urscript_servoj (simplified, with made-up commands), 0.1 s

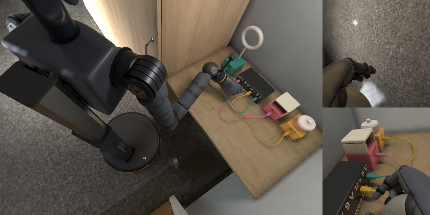R joints -1 13 21 111 -36 -84 117, 429 -560 917, 60 -42 -68, -57 -82 0, 12, tips 15 28 124, 15 66 125, 7 44 70, -10 41 64, -21 40 57. L joints -26 25 -32 103 -14 -96 77, 118 276 640, -63 11 -77, -56 -76 35, 96, tips 15 12 123, 21 -106 124, 4 -106 125, -13 -107 122, -28 -104 102. Torso joints 750. Base. Camera -152 -387 1648, 36 18 -92, 44 -90 0
right: servoj([-0.0204, 0.2265, 0.3604, 1.9385, -0.6313, -1.4677, 2.0461])
right: rq_move(223)
right: set_thumb([0.015, 0.028, 0.124])
right: set_index([0.015, 0.066, 0.125])
right: set_middle([0.007, 0.044, 0.070])
right: set_ring([-0.010, 0.041, 0.064])
right: set_little([-0.021, 0.040, 0.057])
left: servoj([-0.4579, 0.4345, -0.5581, 1.7953, -0.2434, -1.6833, 1.3387])
left: rq_move(0)
left: set_thumb([0.015, 0.012, 0.123])
left: set_index([0.021, -0.106, 0.124])
left: set_middle([0.004, -0.106, 0.125])
left: set_ring([-0.013, -0.107, 0.122])
left: set_little([-0.028, -0.104, 0.102])
set_torso([0.750])
set_base([0.000, 0.000, 0.0000])

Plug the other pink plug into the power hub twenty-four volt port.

right: servoj([-0.1318, 0.2615, 0.4530, 1.9451, -0.5652, -1.3280, 2.1040])
right: set_middle([0.006, 0.044, 0.072])
right: set_ring([-0.010, 0.041, 0.066])
right: set_little([-0.021, 0.040, 0.059])
left: servoj([-0.4580, 0.4349, -0.5578, 1.7964, -0.2431, -1.6840, 1.3382])
set_base([0.000, 0.000, 0.0001])
